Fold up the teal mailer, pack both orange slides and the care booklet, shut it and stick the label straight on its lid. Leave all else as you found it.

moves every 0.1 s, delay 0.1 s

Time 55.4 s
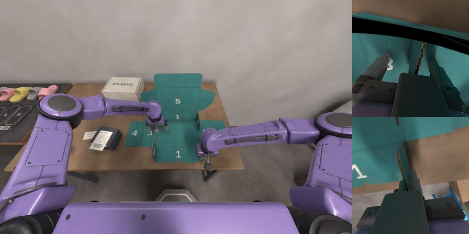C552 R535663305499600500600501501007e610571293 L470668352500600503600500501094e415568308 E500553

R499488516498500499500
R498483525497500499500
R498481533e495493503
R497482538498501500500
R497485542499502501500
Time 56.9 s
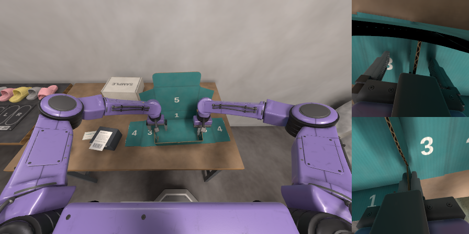C552 R535660341500599487600500503008e596573302 L470668353500600502600500502094e415569307 E500553

R498531503
R498533499
R499527498501501500505
R499519498501500500492
R499515498500500500497
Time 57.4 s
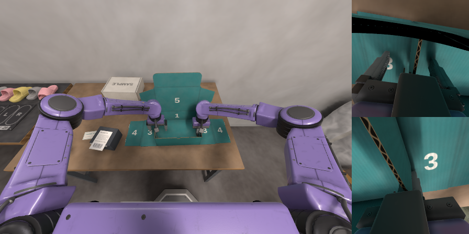C552 R535667344500599488600500501008e593577304 L470668353500600502600500500093e415569308 E500553

hold
hold
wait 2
L498492499498499500500
L498470499498498500500
L499448501e489469492
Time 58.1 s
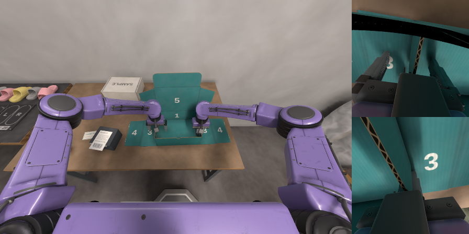C552 R535667344500599489600500502007e593576304 L470667352500600501600500501094e415568307 E500553

L499440501499498500500e486468489
L488447503
L473458505499499500500
L456472507499499500500
L445484508499499500490e465496479
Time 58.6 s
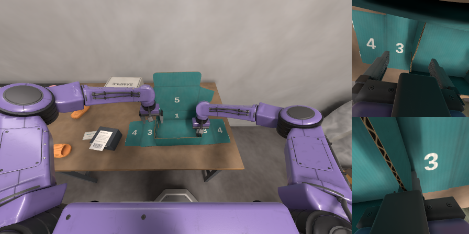C552 R535668344500599489600500502007e593577304 L461642353500600501600500503094e405554300 E500553

L440494508e464503478
R500514498 L438500506499500501483e465507478
L439504504e468509478
L439509502500500501480
L440515501
